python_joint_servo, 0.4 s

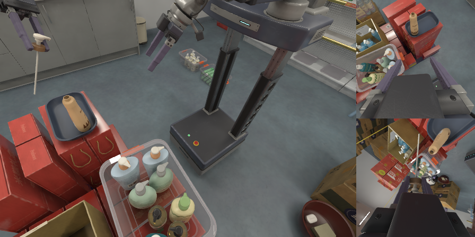R joints 8 202 216 48 -93 48, 873 -106 1206, 5 74 -67, -80 -37 -47, 31. L joints -6 18 7 13 -57 -23, 596 67 1172, 52 -24 -82, -43 -90 0, 80. Torso joints 878. Camera 833 512 1473, -42 -49 -77, -81 59 7
right.servo_j([0.136, 0.202, 0.216, 0.830, -1.617, 0.836])
right.gripper.move(0.031)
left.servo_j([-0.105, 0.018, 0.007, 0.226, -0.997, -0.403])
left.gripper.move(0.080)
torso.move(0.878)

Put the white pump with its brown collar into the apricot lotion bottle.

right.servo_j([0.113, 0.204, 0.218, 0.873, -1.630, 1.300])
right.gripper.move(0.000)
